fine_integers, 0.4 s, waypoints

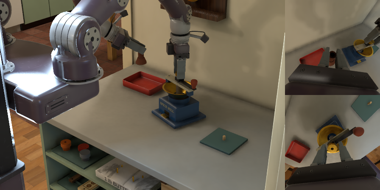R 583 -146 180, 0 0 -100, -67 -74 0, 40. L 632 72 206, 61 -57 -54, -68 -73 0, 22. Base. Camera -704 -1054 896, 68 57 -46, 64 -77 -2
58340,-14566,18037,29310,-11229,35,3990,63161,7243,20624,23149,-9164,12627,2190,0,0,0

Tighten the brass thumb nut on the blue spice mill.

58267,-14576,18033,29259,-11343,19,0,63138,7249,20686,23142,-9148,12609,110,3,16,1
